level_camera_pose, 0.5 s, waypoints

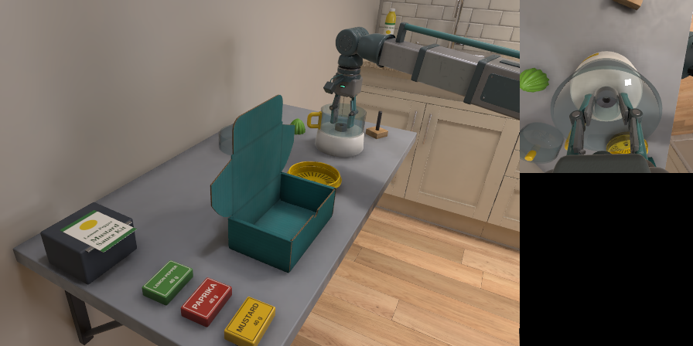R 255 439 1119, 0 100 0, 77 0 -63, 42. Base. Camera 1408, 1 49 87, 100 -2 0
R564610530500600500577500437042 B500500500

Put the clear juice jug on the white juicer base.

R564610530500600500577500437057 B501500500
